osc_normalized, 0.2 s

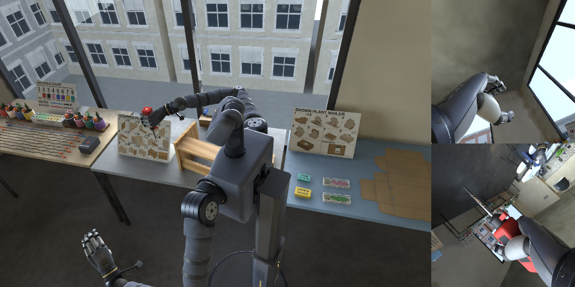R 667 -126 1345, 98 19 -10, -21 94 -29, 0, tips 24 34 125, 21 47 113, 5 33 94, -8 31 94, -26 43 104. L 465 436 1202, 92 -38 0, 0 0 -100, 52, tips 15 -13 124, 21 -80 125, 4 -81 125, -13 -81 121, -27 -83 109. Base. Camera -328 664 2225, 42 -61 -67, -86 -51 -8

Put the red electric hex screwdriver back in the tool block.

[0.000, 0.000, 0.000, 0.000, 0.000, 0.000, 1.00, 0.000, 0.000, 0.000, 0.000, 0.000, 0.000, 0.000, 0.000, 0.000, 0.000, 0.000, 0.000, 0.000, 0.000, 0.000, 0.000, 0.000, 0.000, 0.000, 0.000, 0.000, -0.09, 0.000, 0.000, 0.000, 0.000, 0.000, 0.000, 0.000, 0.000, 0.000, 0.000, 0.000, 0.000, 0.000, 0.000, 0.000, 0.367, -0.014, -0.127]
